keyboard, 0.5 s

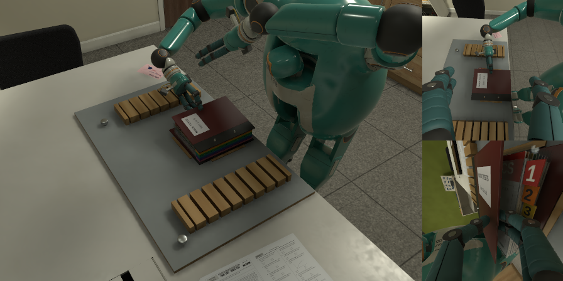R -48 850 1108, 59 49 -64, -32 87 38, 7, tips 0 -13 145, 12 11 146, -12 11 146. L 31 561 996, -39 70 60, 84 0 54, 126, tips 0 75 145, 12 -74 147, -12 -74 147. Base. Camera 947, 0 67 74, 100 0 0

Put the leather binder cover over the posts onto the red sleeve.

R> a14 r10 w21 L> d29 r1 s35 q2
